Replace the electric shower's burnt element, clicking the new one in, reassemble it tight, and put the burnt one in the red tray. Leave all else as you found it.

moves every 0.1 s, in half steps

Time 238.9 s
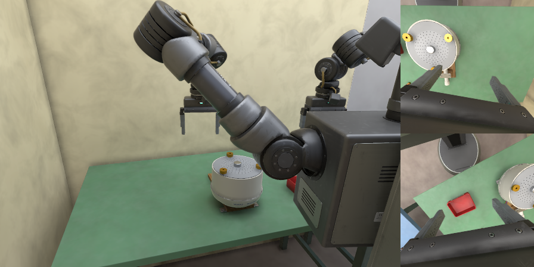C520 R602576446500600500400500497110e665496453 L500579458500600500400500497110e480497398

hold
L500498500
L500496500
Re498496504 L500492500e500492500
L501488499e500488500
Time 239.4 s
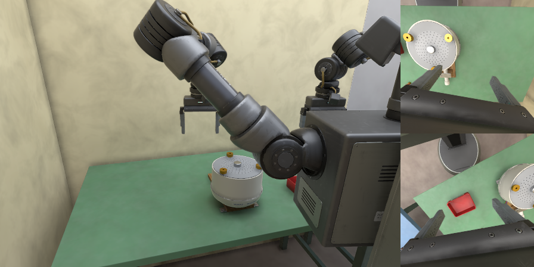C520 R602576446500600500400500498110e665496453 L500578458500600500400500497110e480496398

Re496492510 L501484499e499482501
R501502499e495492513 L500482500e499480501
Re495490513 L500476500e500476500
Re494490514 L500474500e500474500
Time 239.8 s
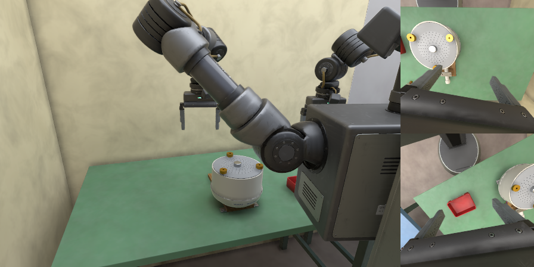C520 R602576446500600500400500498110e664494455 L500574458500600500400500497110e480492398

R500502500e494488514 L500470500e500470500
Re493486515 L500466500e500466500
Re491484517 L501462499e500464500
Re490484518 L501460499e499460501
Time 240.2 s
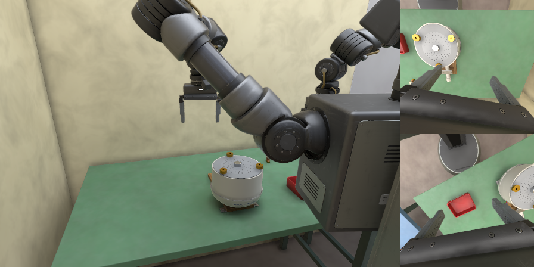C520 R602577446500600500400500497110e662492458 L500567458500600500400500497110e480486398

Re490482518 L501460501e499458501
Re488482520 L501458501e499456501
Re487482518 L500454500e500454500
Re487484518 L500452500e500454500
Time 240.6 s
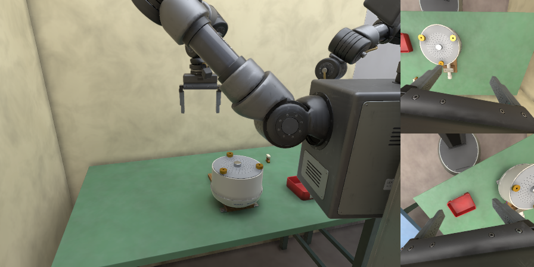C520 R602577446500600500400500498110e660488462 L501558458500600500400500497110e480477398

Re487484518 L500450500e501454499
Re487484518 L501450499e501452499
Re485484517 L501450499e501452499
Re485484517 L500450500e501450499
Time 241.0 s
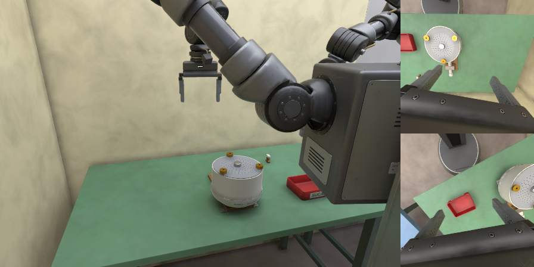C520 R602577446500600500400500497110e657485465 L501548458500600500400500497110e481468398

Re485486517 L500450500e501452499
Re486486514 L500448500e501452499
Re486486514 L500452500e501454499
Re487486512 L500454500e501454501
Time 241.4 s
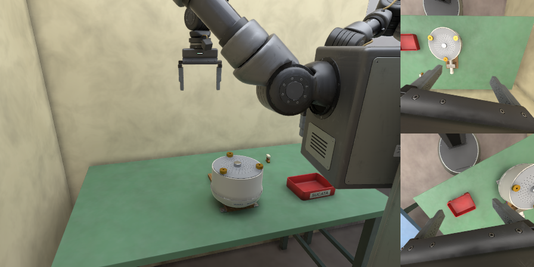C520 R602577446500600500400500498110e654482468 L500538458500600500400500497110e481458398

Re487488512 L500454500e500454500
Re487488512 L500454500e500454500
Re487488512 L501456499e500454500
R500498500e486488511 L501458499e499456501
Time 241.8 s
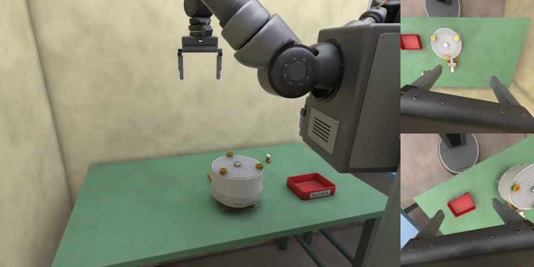C520 R602577446500600500400500498110e651480471 L500529458500600500400500497110e481449398

Re487488510 L500460500e497458503
Re488490511 L500462500e496460504
Re490490510 L501466501e497462503
Re490492507 L501470501e499466501
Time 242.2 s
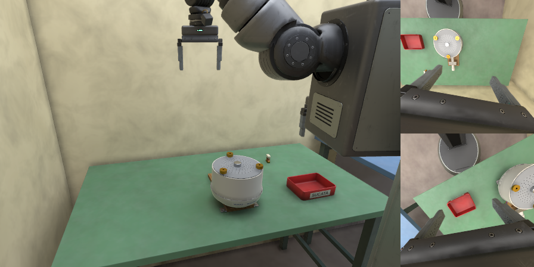C520 R602577446500600500400500498110e649478473 L501522458500600500400500497110e480441398

Re493494504 L500472500e500472500
Re496494504 L501476499e500476500
Re497496503 L501478499e500480500
L501482499e500484500
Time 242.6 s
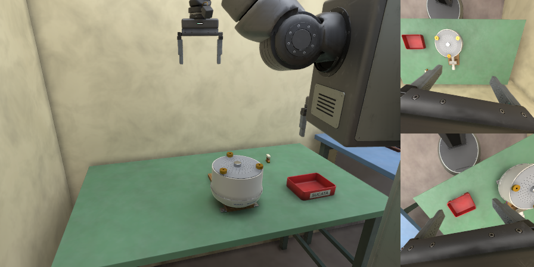C520 R602577446500600500400500498110e648477474 L501518458500600500400500497110e480436398

R500498500 L500488500e500488500
L500492500
hold
hold
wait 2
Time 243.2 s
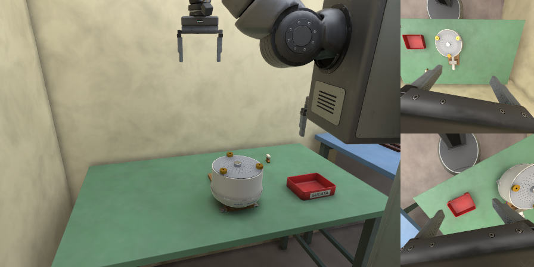C520 R602577446500600500400500498110e647477474 L500516458500600500400500497110e480435398

L499500499500502500500
L494500497501504499500
L490504496501506499500
L485506493501510499500
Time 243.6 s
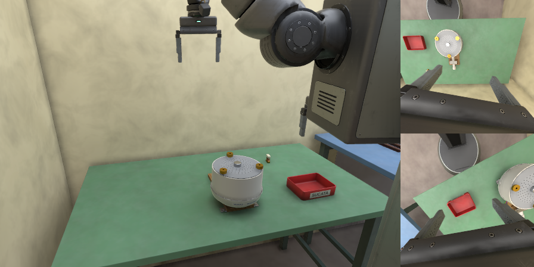C520 R602576446500600500400500498110e647476474 L499517457501600501400501500110e479435397

L482510490501514499500
L478512488503518497500
L475516485504520496500e479518473
L472520482504524496500e477520470
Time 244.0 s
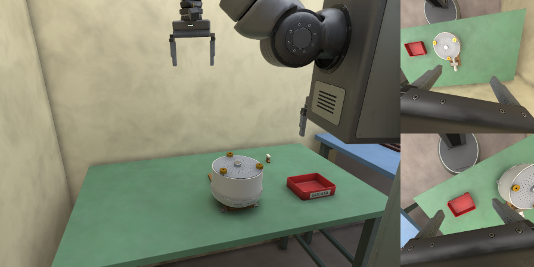C520 R602576447500600500400500498110e647476474 L494520455503600503401503513110e476439393

L471522481504528496500e474524467
L471528481507530496500e471532467
L471534478507534496500
L474538478506538494500
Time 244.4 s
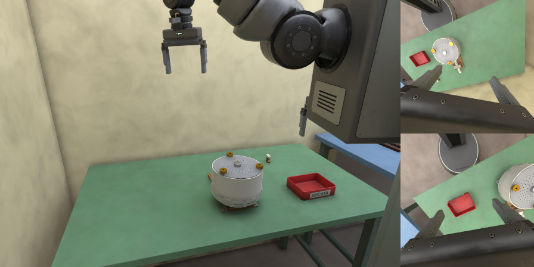C520 R602576446500600500400500498110e647476474 L489526451508600506406505535110e470445387

L475544477507544493500
L481550477509548495500
L486556477510552493500
L492560480511554495500
